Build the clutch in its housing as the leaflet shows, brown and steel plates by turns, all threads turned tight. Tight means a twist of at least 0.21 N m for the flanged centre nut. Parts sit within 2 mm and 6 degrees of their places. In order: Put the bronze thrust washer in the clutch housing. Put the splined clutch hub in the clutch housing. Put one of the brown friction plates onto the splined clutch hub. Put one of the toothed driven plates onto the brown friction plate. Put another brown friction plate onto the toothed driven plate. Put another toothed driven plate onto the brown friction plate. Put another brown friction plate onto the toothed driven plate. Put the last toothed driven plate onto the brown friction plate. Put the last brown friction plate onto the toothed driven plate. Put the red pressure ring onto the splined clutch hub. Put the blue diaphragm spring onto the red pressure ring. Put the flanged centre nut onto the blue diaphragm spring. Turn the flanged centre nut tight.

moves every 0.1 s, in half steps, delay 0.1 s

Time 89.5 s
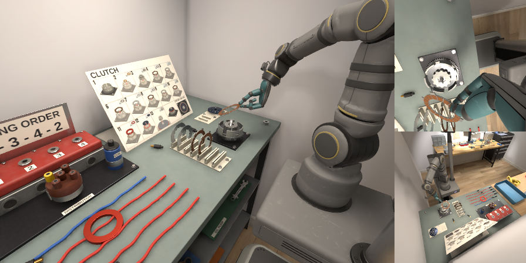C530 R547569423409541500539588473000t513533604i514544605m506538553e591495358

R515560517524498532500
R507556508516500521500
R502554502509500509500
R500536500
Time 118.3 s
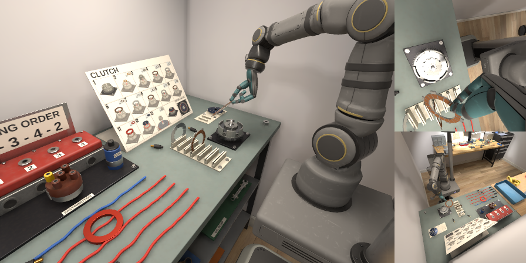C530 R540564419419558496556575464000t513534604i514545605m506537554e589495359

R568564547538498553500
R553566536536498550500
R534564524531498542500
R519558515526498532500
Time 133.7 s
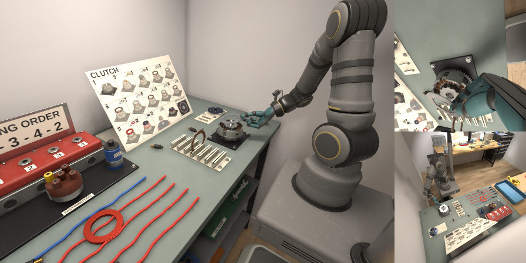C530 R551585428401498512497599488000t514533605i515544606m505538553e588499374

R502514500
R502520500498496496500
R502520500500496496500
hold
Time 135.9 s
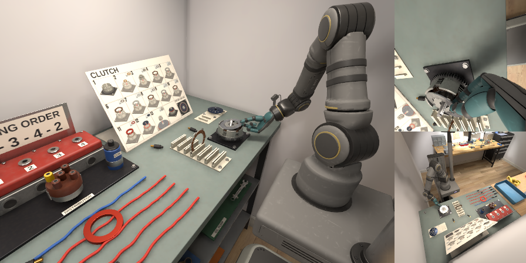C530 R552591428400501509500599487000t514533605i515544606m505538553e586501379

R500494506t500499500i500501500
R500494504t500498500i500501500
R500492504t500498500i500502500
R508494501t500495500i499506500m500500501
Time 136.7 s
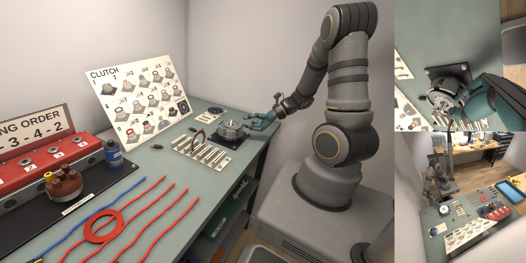C530 R555589429400501509500599487006t513526605i514553606m505537556e587501378

R510490501510490499500m500500502
R504482502520482499500t499500500
R498474500530474500500m500500502
R490468499540466499500m500500502
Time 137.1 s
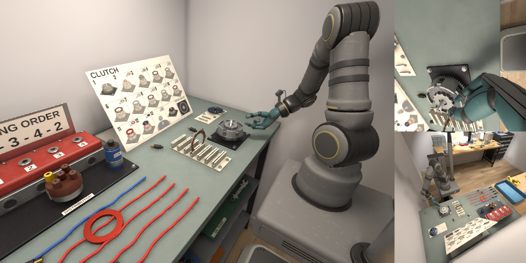C530 R557587429400501502501600495006t513526605i513553605m505537560e588500378

R482464497548460499500
R472466494554456498500m500500502
R463470493554454498500
R457472489554454498500
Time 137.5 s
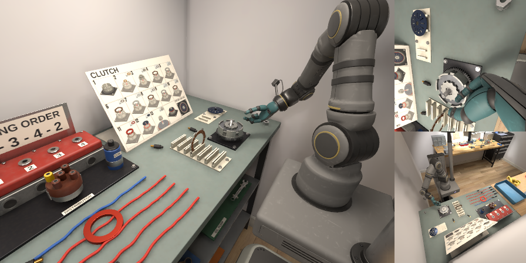C530 R554581427402504481500598521006t512526605i513553605m505537561e588499374

R449476488554454498500
R445478484556454498500
R439480484556454498500
R436480480554454498500
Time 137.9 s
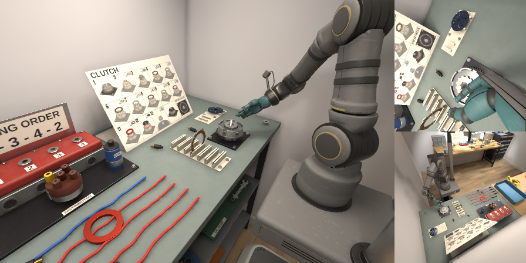C530 R545577424413519454488582556006t512526605i513553605m505537562e588497370

R432482481554454498500
R432484479554454498500
R432484479554454498500
R434486479554454498500
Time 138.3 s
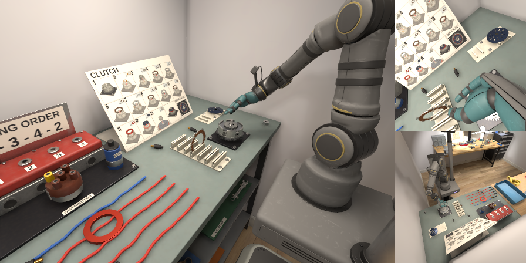C530 R533574419430538440470560574006t512526605i513553605m505537562e587496366

R436488478554454498500
R440490478554454498500
R444492478554454498500
R450496479554454498500
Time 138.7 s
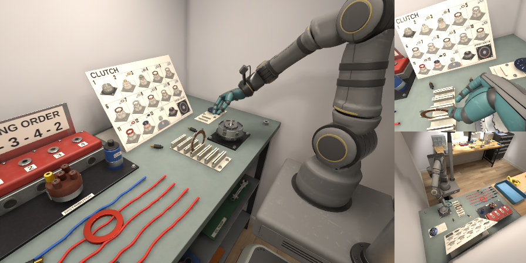C530 R522573415448560439448534578006t512526605i513553605m505537562e587496363

R457502481554456498500
R467506484550458498500
R475508488546462499500
R485508493536470499500
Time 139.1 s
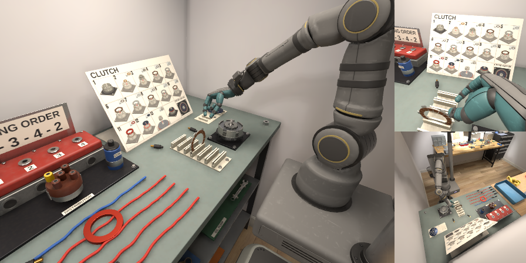C530 R516574412465579450427510568006t512526605i513553605m505537562e586495361

R492506495526478500500
R496504498514488501500
hold
hold
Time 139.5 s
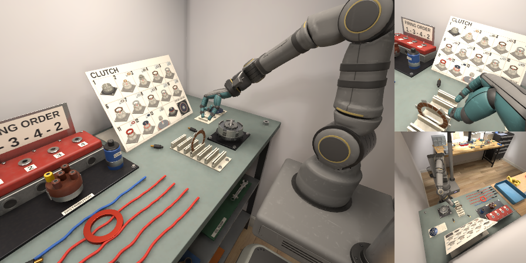C530 R514575411470586459419500559006t512526605i513553605m505537562e586495361

R500500500
hold
R498502498
R495520490
R491538483502500498500
R489542481
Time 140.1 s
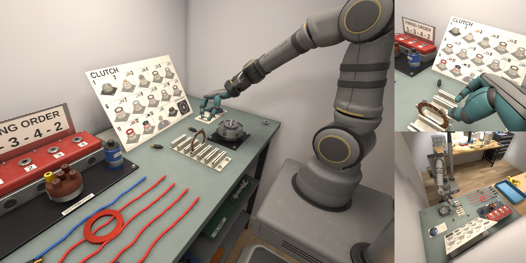C530 R514576411470586459419500559006t512526605i513553605m505537562e586495361

R489534485
R491526487
R493522490
R495516492
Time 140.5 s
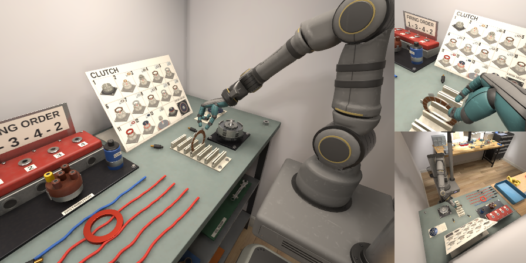C530 R512583407471587460419500559006t512526605i513553605m505537562e584496362

hold
hold
hold
Rt500505499i500499500
Rt500507499i500496500
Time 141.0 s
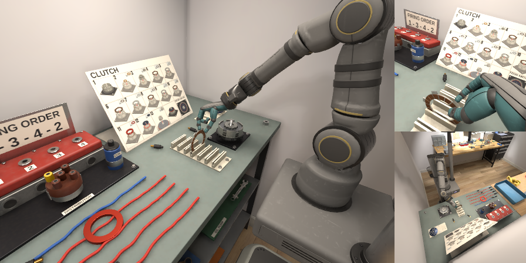C530 R512585406471587460419500559006t512526605i513553605m505537562e583496363

hold
Rt500504500i500496500
Rt500503500i500496500
Rt500503500i500496500
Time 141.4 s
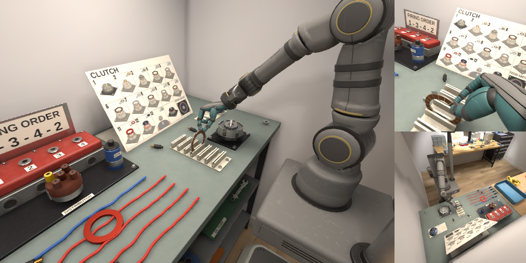C530 R512585406471587460419500559000t513532604i513549605m505537562e583496363

Rt500504500i500496500
Rt500501500i500498500
Rt501504498i501495498m500500499
Rt501507497i501493497m500500497
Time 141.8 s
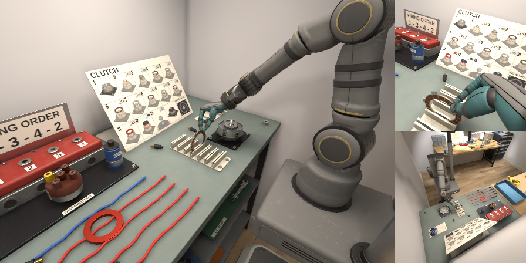C530 R512585406471587460419500559000t513534605i513547606m505537562e583496363

hold
Rt500508498i501493498m500500497
R500496502m500500497
R500482502
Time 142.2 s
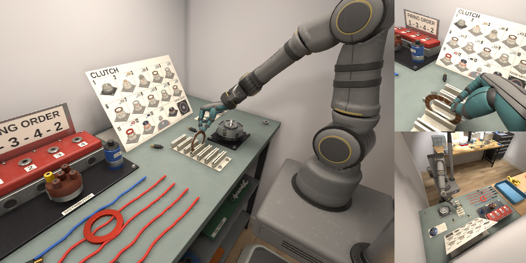C530 R512585406471587460419500559000t513535604i514546605m505537559e583496363

R498468502m500500497
R498458500
R500460500
R500472502t501507497m500500498
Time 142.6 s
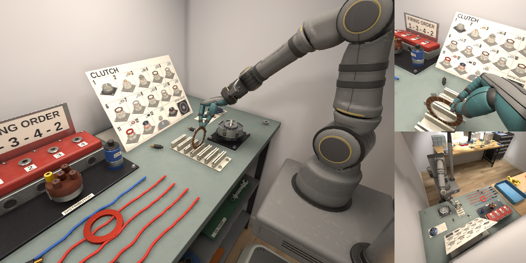C530 R511580406471587460419500559000t512535605i514546606m505537556e585496361

R500486502
hold
hold
hold
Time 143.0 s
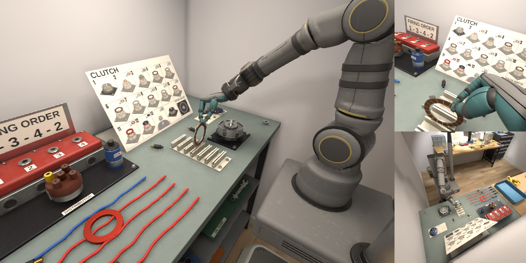C530 R511577406471587460419500559000t512535604i514546606m505537554e586495359

hold
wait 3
R498496502496490494500
R496492504493478486500
R497486508488464477500
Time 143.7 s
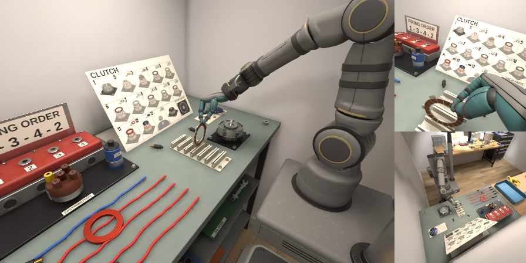C530 R511577406472587459418501557000t512535604i514546606m505537554e586495359

R499482510488454467500
R505480514489446459500
R511482515493444454500
R517484517497442454500
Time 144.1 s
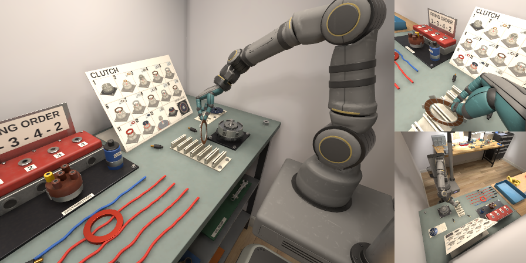C530 R512574407501586449408520533000t512535604i514546606m505537554e579498367

R519484517501442454500
R523484518505440454500
R525486518509440455500
R527488518513440457500
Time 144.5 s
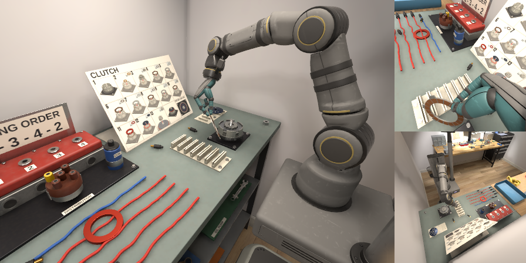C530 R517571411543580458412547500000t512535604i514546606m505537554e569503375

R529488516515442457500
R529490516521442458500
R531494516525440460500
R531502514528440464500
